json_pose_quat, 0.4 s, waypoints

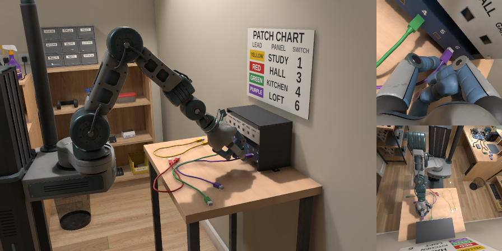R 616 -99 904, 66 8 -75, 12 -99 0, 3, tips 0 -11 158, -15 0 130, 0 12 158, 23 0 97. Base. Camera 233 -1149 1372, 18 94 -30, 98 -20 -4
{"arm": {"position": [0.616, -0.099, 0.904], "rotation": [0.021, -0.933, -0.056, -0.356], "gripper": 0.003, "thumb": [0.000, -0.011, 0.158], "index": [-0.015, 0.000, 0.130], "middle": [0.000, 0.012, 0.158], "ring": [0.023, 0.000, 0.097]}, "base": [0.000, 0.000, 0.000]}

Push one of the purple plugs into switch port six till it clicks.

{"arm": {"position": [0.617, -0.099, 0.904], "gripper": 0.000, "thumb": [0.000, 0.002, 0.152], "index": [-0.018, 0.000, 0.127], "middle": [0.000, -0.006, 0.150], "ring": [0.024, 0.000, 0.098]}}
